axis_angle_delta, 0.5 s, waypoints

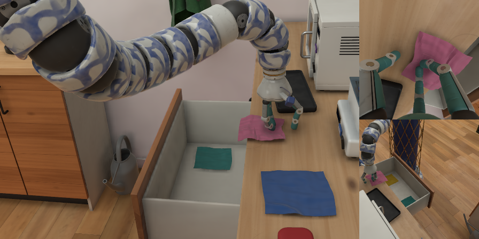R 764 -123 917, 3 -2 -100, -64 77 -3, 32, tips 0 -52 147, 9 5 147, -9 5 147. Camera -8 -840 1557, 47 73 -50, 81 -58 -8

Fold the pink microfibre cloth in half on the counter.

position: -2.6 2.9 2.6; rotation: -0.76 -0.63 0.15 12.5; gripper: 3.1; thumb: 0.0 0.0 0.0; index: -0.1 -0.1 -0.1; middle: -0.1 0.0 -0.1
